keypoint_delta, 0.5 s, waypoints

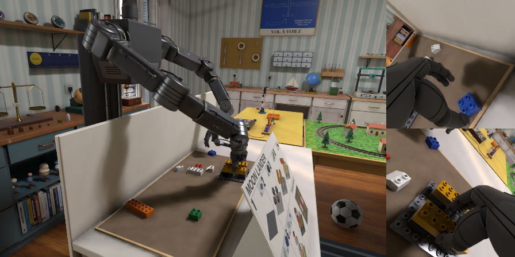R 187 425 932, 0 100 -1, 28 1 96, 26, tips 12 17 105, 20 55 105, 4 55 105, -9 35 47, -18 35 43. L 110 409 1186, 0 100 0, 69 0 73, 56, tips 12 -5 104, 20 -73 105, 6 -73 105, -9 -33 56, -18 -33 50. Base. Camera 481, 1 27 96, 100 -3 0

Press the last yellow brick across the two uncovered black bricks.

R499504499504501514497500487t504536486i497481493m500483492r501499501l501499501 L500500499504500505498501499t500500500i500500500m500500500r500500500l500500500 B500500500
